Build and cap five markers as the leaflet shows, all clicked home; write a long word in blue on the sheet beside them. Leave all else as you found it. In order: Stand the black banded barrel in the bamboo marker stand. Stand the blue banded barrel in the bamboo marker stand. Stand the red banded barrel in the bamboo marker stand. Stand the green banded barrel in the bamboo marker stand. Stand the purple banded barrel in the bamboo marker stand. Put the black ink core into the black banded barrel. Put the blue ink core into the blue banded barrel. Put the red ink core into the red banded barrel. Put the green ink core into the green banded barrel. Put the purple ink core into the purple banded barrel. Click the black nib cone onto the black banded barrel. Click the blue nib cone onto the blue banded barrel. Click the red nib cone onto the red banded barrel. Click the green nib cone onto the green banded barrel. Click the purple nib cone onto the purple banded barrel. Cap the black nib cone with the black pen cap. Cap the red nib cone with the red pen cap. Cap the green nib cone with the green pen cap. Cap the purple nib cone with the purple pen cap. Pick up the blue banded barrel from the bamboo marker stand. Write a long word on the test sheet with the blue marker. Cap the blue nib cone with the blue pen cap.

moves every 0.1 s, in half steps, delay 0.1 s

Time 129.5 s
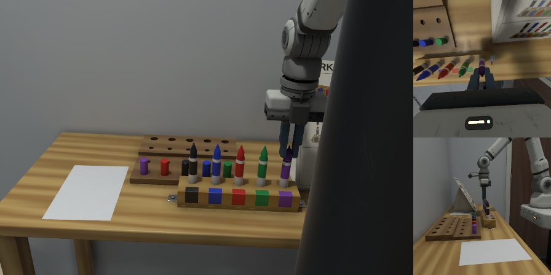C524 R544585418500600500600500499013e550467347

R501518498
hold
hold
hold
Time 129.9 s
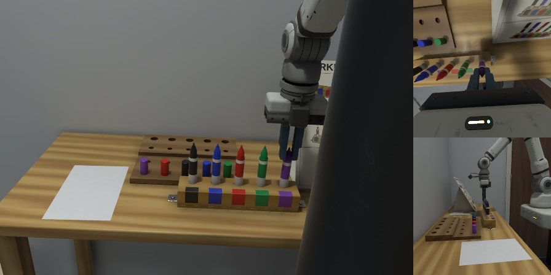C524 R544586418500600500600500499013e550467348

R500506500
R500500500500500500515
hold
hold
hold
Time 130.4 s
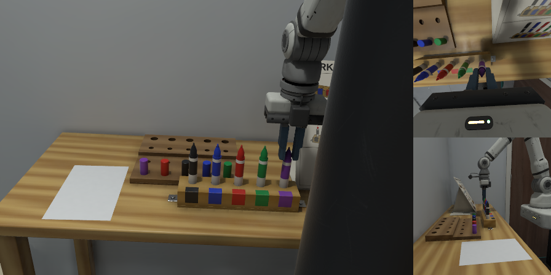C524 R544586418500600500600500499020e550467348

R500498500
hold
hold
hold
R500476500
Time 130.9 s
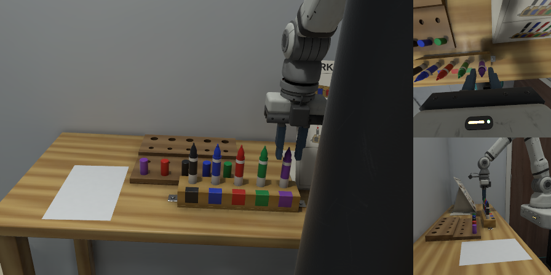C524 R544586418500600500600500499028e550467348

R497454501500500500506
R488440504
R470444510
R443476521
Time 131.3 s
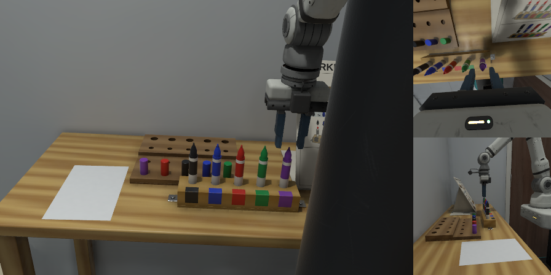C524 R543577418500600500600500499034e550466343

R421512528
R409530532
R409530531
R409528531
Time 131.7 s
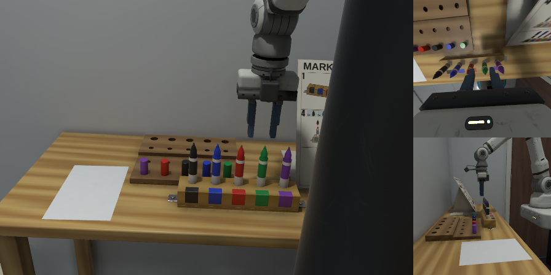C524 R528577424501600500600499499034e544468348

R408530533
R408530533
R409530532
R414536529
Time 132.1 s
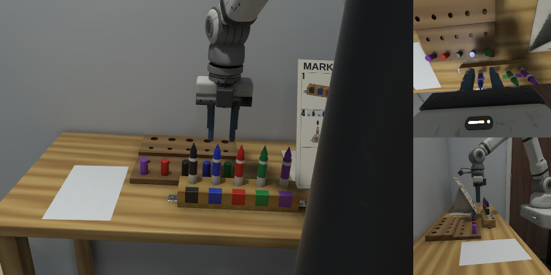C524 R508583431501600500600499499034e535474359

R422544526
R449548517
R477548509
R495532502
